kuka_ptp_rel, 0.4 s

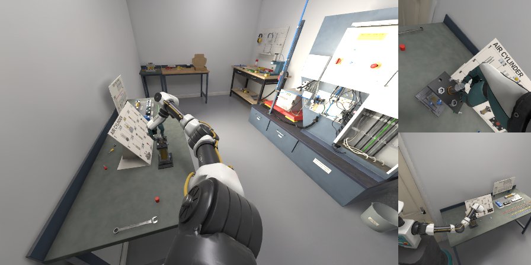R joints 34 67 61 89 -94 -64, 412 -616 1037, 1 0 -100, 73 69 1, 9, tips 13 29 124, 18 60 126, 6 45 70, -10 42 62, -21 40 57. Torso joints 391. Base. Head -74 35. Camera 22 -92 1510, 21 -79 -58, -96 -27 1

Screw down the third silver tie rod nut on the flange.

GRIP(0.0)
SET_thumb({thumb_x 0.1, thumb_y 10.7, thumb_z -1.3})
SET_index({index_x 1.1, index_y -11.5, index_z -2.3})
